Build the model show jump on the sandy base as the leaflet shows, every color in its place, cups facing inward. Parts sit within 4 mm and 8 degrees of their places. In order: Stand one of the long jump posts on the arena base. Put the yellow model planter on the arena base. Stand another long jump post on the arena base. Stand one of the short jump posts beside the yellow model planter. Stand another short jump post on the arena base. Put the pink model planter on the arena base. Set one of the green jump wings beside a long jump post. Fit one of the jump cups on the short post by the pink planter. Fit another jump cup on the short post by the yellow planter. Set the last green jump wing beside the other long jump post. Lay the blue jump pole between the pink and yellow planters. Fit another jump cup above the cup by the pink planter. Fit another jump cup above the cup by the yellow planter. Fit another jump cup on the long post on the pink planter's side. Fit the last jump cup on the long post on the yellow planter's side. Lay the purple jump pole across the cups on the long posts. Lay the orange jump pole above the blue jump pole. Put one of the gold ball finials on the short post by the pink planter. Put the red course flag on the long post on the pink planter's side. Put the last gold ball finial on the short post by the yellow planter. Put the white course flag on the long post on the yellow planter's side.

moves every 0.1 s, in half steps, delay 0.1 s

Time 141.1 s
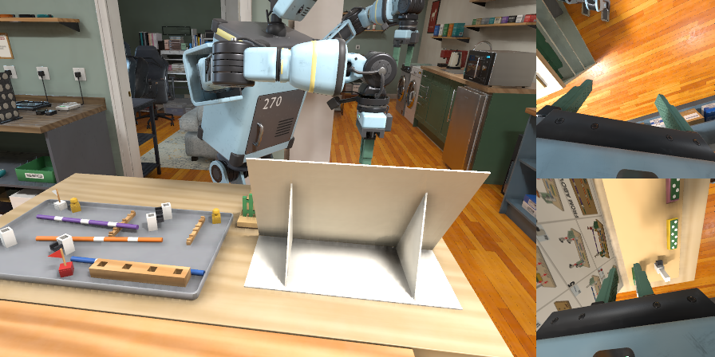C523 R555573440500600500512500599028e478517449 L631530601500600500568500573110e598489669

R368490491
R367490487502502501500
R366490484
R367490482
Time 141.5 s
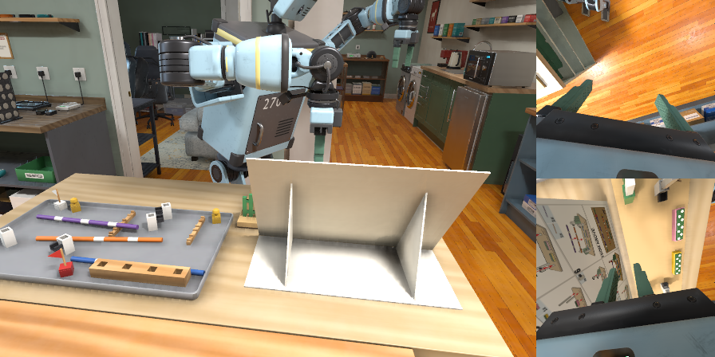C523 R527570438500600500513500599028e450518447 L631530601500600500568500573110e598489669

R369488483e386516531
R370490479
R370492477
R369502475
